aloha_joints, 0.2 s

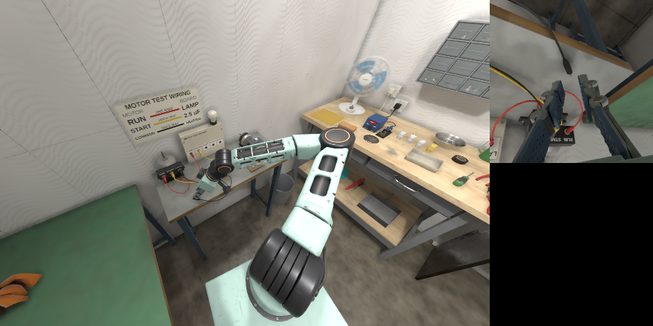R joints 63 82 79 131 -102 46 21, 476 117 79, 33 42 -85, -79 61 -1, 24. Torso joints 399. Camera -7 101 716, 64 -29 -72, -42 -91 0
[1.093, 1.426, 1.383, 2.289, -1.788, 0.803, 0.367, 0.18, 0.399]

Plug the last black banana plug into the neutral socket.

[1.094, 1.425, 1.383, 2.286, -1.780, 0.799, 0.350, 0.18, 0.399]
